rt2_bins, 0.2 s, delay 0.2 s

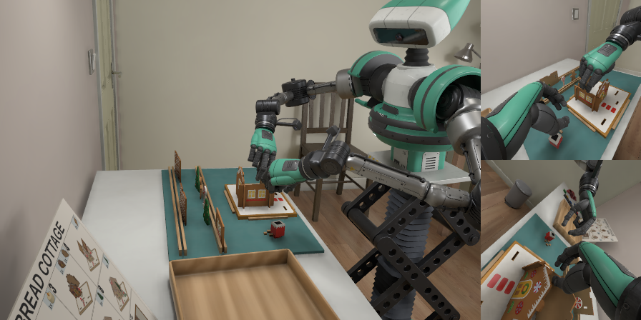R 476 -2 937, 27 11 -96, 6 99 13, 17, tips 15 30 125, 24 63 125, 6 63 125, -10 41 65, -22 40 59. L 459 139 959, -9 -55 -83, -89 42 -18, 19, tips 15 -30 124, 23 -64 126, 7 -64 125, -10 -40 66, -22 -39 60. Base. Camera 788 1154 1387, -20 -93 -32, -98 20 5

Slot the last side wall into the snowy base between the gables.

0 127 106 131 145 145 116 205 128 128 128 128 128 128 128 128 128 128 128 128 128 128 128 148 131 125 154 130 143 205 128 128 128 128 128 128 128 128 128 128 128 128 128 128 128 128 128 128
